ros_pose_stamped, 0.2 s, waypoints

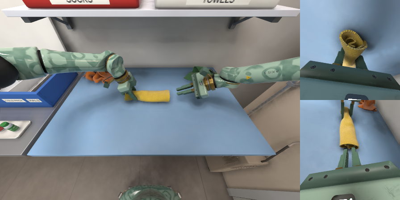R 568 -150 864, 19 80 -57, 93 4 37, 12. L 579 80 821, 0 -35 -94, 100 -1 0, 30. Base. Head 0 50. Camera 207 0 1228, 64 0 -77, 0 -100 0
right_pose: {position: {x: 0.5685, y: -0.1503, z: 0.8644}, orientation: {x: -0.551, y: -0.693, z: -0.420, w: 0.196}}
right_gripper: {position: 0.0121}
left_pose: {position: {x: 0.5785, y: 0.0803, z: 0.8207}, orientation: {x: 0.699, y: 0.694, z: -0.124, w: 0.124}}
left_gripper: {position: 0.0302}
base: {forward: 0.0000, left: 0.0000, turn_left: 0.000}
head: {pan: -0.001, tilt: 0.873}

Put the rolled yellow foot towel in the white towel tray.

right_pose: {position: {x: 0.5749, y: -0.1434, z: 0.8741}, orientation: {x: -0.647, y: -0.586, z: -0.431, w: 0.230}}
right_gripper: {position: 0.0170}
left_pose: {position: {x: 0.5786, y: 0.0803, z: 0.8201}, orientation: {x: 0.699, y: 0.694, z: -0.124, w: 0.124}}
left_gripper: {position: 0.0284}
